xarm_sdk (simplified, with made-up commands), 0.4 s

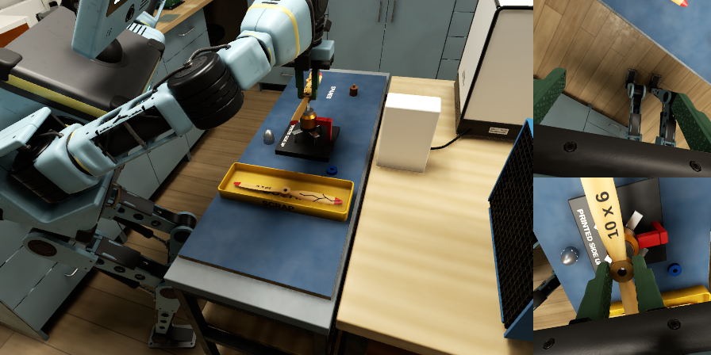R 579 3 158, 1 -1 -100, 93 -36 1, 23. L 482 298 273, 0 0 -100, 0 -100 0, 110. Base. Camera 502 -753 577, -4 74 -67, 100 -2 -9
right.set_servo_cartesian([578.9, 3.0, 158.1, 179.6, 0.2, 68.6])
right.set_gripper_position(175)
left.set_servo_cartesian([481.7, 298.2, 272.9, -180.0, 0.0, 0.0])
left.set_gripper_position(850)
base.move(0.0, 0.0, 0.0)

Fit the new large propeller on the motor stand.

right.set_servo_cartesian([579.0, 3.0, 146.9, 179.6, 0.2, 68.6])
right.set_gripper_position(0)
